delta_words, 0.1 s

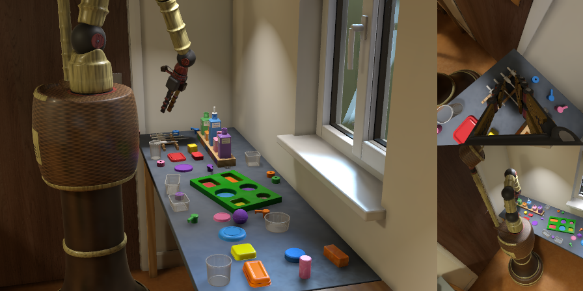R -244 680 2591, -37 87 31, 47 -11 88, 24. Camera 1633, 0 32 95, 100 0 0

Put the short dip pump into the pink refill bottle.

R left 39 down 21 away 24 tipnear 6 ccw 19 tipright 13
